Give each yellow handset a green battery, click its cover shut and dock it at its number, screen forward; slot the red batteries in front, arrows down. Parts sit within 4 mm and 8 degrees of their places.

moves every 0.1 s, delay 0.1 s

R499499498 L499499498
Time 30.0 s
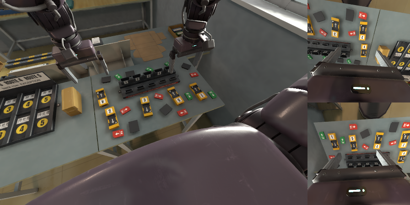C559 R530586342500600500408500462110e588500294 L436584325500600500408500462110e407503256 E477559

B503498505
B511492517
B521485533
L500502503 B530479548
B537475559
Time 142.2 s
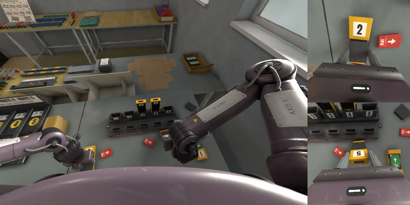C555 R519649297489585552598500522058e579555303 L408671267490599492597511520057e367556237 E500554

L497500498500500499500
L498501498501500494500
L500502498502499490500e499496476
L500502498501499493500
L500502499499500497500
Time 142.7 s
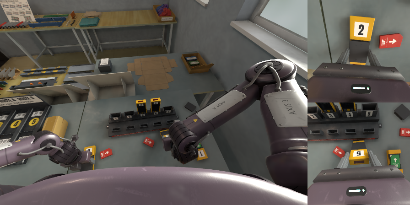C555 R519649297489585552598500522058e579555304 L407673266500600494598501521057e367555229 E500554

L500501501
L500500503
L501501502504500501500
L501502501508500502500
Le500496493
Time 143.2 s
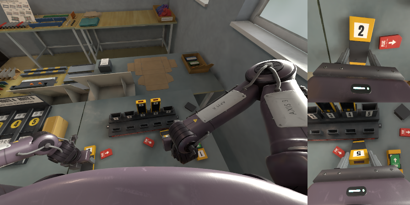C555 R519649297489585551598500522058e579555303 L407674267500600496598500520057e367555227 E500554

L500501498
L500503499500500500500
L501505499
L501507499
L501507498
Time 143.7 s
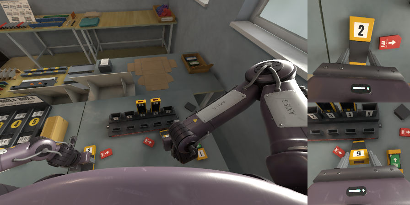C555 R519649297489585552598500522058e578555304 L407674268500600500598500520057e367554228 E500554

L501507498
hold
L500502498
L500498498e499498503
L501495498
L502494498
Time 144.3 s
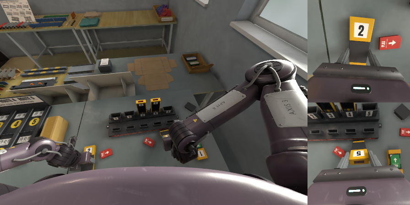C555 R519649297489585551598500522058e579555304 L407674267500600500598500520057e367553227 E500554

hold
L501496499
L501497499
hold
hold
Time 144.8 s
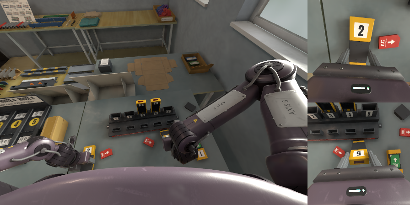C555 R519649297489585552598500522058e579555304 L407673267500600500598500520057e367553227 E500554

L501502499
L501505499500500500514
hold
hold
hold
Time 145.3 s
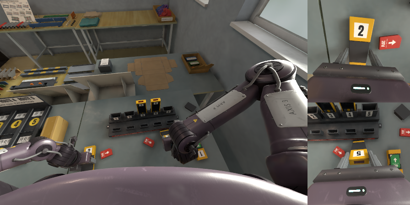C555 R519649297489585552598500522058e579555304 L407674267500600499598500520071e367554228 E500554

R501498499 L500499499
R501493499 L500493499
R501485501 L501485500500498500500
R502473511496501500500 L505475503500485500500
R503463524492501499500 L508467508500470500500
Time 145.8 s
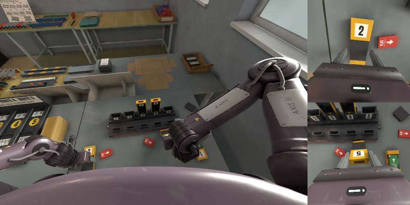C555 R519643299489586549598500521058e583550302 L408668268500600500595500530071e368552224 E500554

R504462536488501498500 L511470513500460501500
R504468545486502498500 L512478515500454501500
R503473551484502498500 L512484516500451500500
R503478552484501497500 L511486516500451500500
R503482551484501497500e481483506 L511488515500451500500
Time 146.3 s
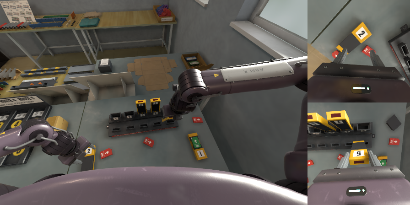C555 R520627324495597523598501519058e593537295 L413656277500600500540500592071e367553229 E500554

R503485550484502497500e467475510 L512490515500450500500
R504488547485502497500e458479513 L512491514500450500500
R504492542487502497500e455492515 L512491514500451500500
R504499531490501498500e460503514 L511493515500451500500
R503505521494501499500 L512494515499450500500
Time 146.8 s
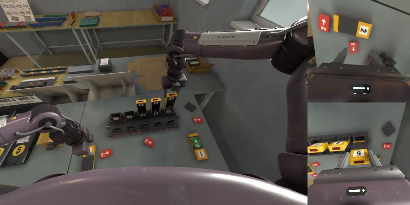C555 R522622348501600495599500516058e573530301 L419651285500600500449500586071e368554240 E500554

R503505510498501499500 L513494515500451500500
R502503501 L513496514500452501500
R502501497500500500500 L511498512500455501500
L510499511500459500500
R501499499 L507502509500469500500
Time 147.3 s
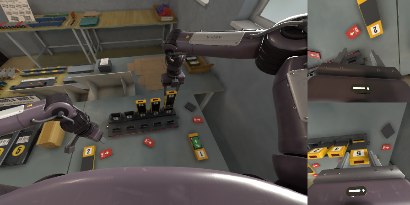C555 R522624350501600492599500515058e569531303 L425649293500600499401500517071e370556252 E500554

L505503506500478500500
R501499499499500500500 L504503503500487500500
L503502500500495500500
L501501499
hold
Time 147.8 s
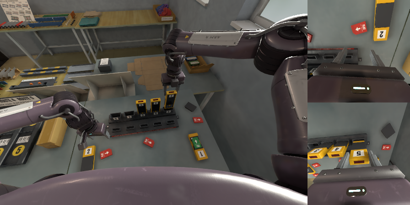C555 R522624350501600491599500515058e569531303 L427651295500600499400500494071e371557255 E500554

hold
hold
hold
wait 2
R506502499499500506500
R510505500498500511500
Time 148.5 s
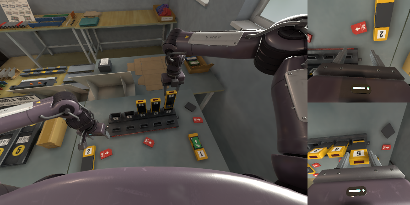C555 R523625351498600491599503515058e572532303 L427651295500600499400500495071e371557255 E500554

R510509499499500508500
R505510499500500503500
R503506499
R503501499500500499500
R498502498501500494500
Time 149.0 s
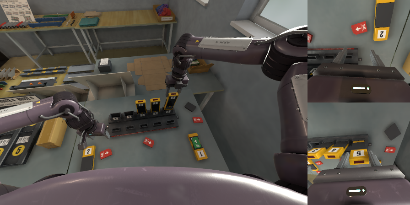C555 R525629351491599490598511515058e576535302 L426651295500600499400500495071e371557255 E500554

R492506497502500489500
R493511497501500491500
R498514498
R501515498
R502513499
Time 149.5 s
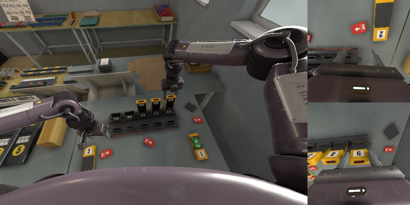C555 R523635350501600491599500515058e568538304 L427651295500600499400500495071e371557255 E500554

R501507498
hold
hold
hold
R502503499500500500510
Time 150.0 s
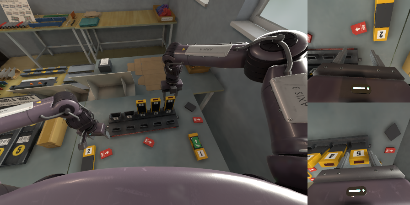C555 R522636351501600491599500515058e568539305 L427651296500600499400500495071e371557256 E500554

hold
hold
hold
R500499498
R501492496
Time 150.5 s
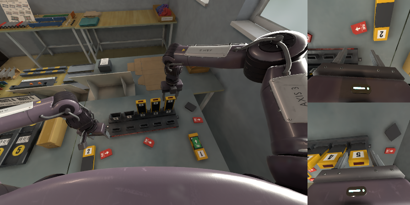C555 R522637350501600491599500515068e568539305 L426651295500600499400500495071e371557255 E500554

R503483495501499501500
R510468495501493501500
R520458495502485501500
R531466498503475502500e523472485
R538480501504469502500
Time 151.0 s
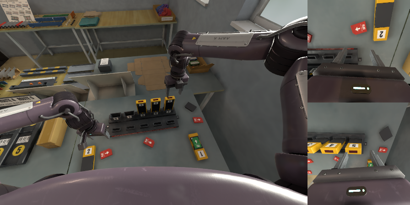C555 R530622349501600495593501537068e578528300 L427651295500600499400500495071e371557255 E500554

R534492502504473502500
R525499502503480501500
R514502501501488500500
R505502500
R501502499500499500500
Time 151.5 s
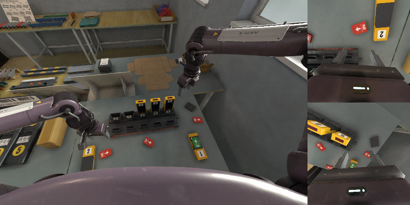C555 R541621351500600499576501565068e585525295 L426651295500600499400500495071e371557255 E500554

hold
hold
R502499498
B500501502
B500506512
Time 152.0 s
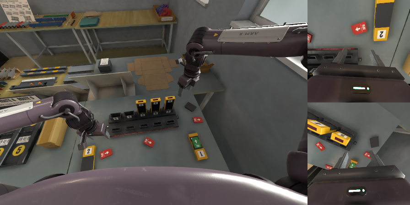C555 R541621350500600499576501565068e585525295 L426651295500600499400500495071e370557255 E500554

B499513528
B498520542
B498523546
B498520539
B499511522
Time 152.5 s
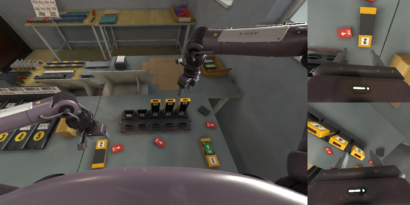C555 R542621350500600499576500565068e587525295 L427651295500600499400500494071e372557255 E500554

hold
hold
hold
hold
hold
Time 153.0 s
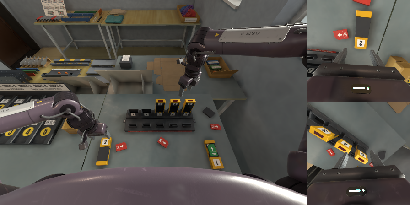C555 R541621350499600499576501565068e583525295 L426651295499600499400499495071e369557255 E500554

hold
hold
hold
hold
R507496499500500500506 L502504500500500500503
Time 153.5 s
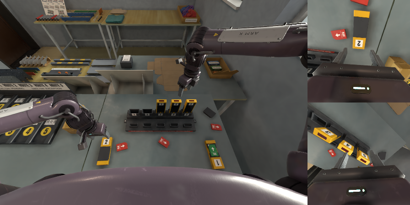C555 R542621350500600499576500565068e585525295 L427651295500600499400500495071e371557255 E500554

R512492499 L500512501
R528492499 L500523501501500500500
R546497499 L501532502
R557507499 L502530502
R559517499e528517488 L502522501
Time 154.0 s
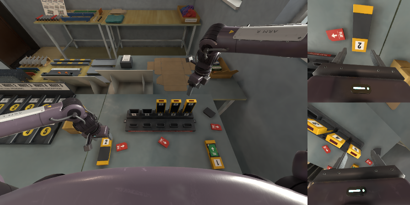C555 R560620351500600499576500565074e595525289 L427664297500600499400500495074e373561259 E500554

R557525499e526524490 L501513500
R553531499501500500500e521526492 L500506499
R549537498e518531494
R543541498e514533496
R537546498e507532500
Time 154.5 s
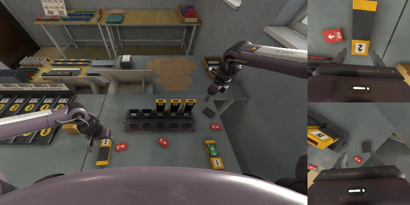C555 R588638351500600500576500565074e607540284 L426668297500600500400500495074e373562260 E500554

R531550498e502533503
R523549498e497533505
R515545498
R508536498 L500500499
R503525498
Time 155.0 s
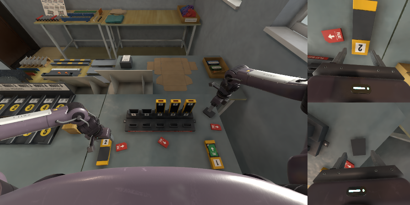C555 R599664350500600499576501565074e606555286 L426668297500600500400500495074e372562260 E500554

R501514498
R500506498
R500501499
hold
hold
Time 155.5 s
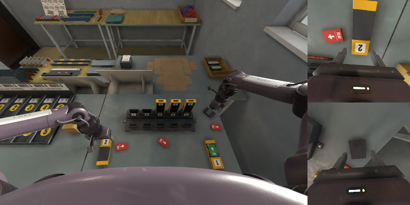C555 R600668350500600500576500565074e605557287 L426668297500600500400500495074e373562260 E500554

hold
hold
R499499499
R498499499 L499500499
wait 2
R500499498
hold
R500504499 L499505498
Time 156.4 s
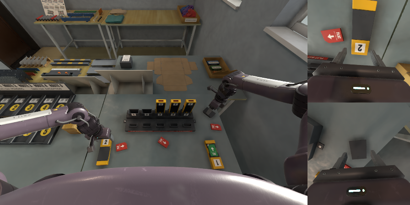C555 R599668350500600500576500565074e605557287 L426668297500600500400500495074e373562260 E500554

R499514499 L498515497
R498519498 L498520498
R499517499 L499518499
R499512499500500500460 L500512499501500500483
R500505499500500500460
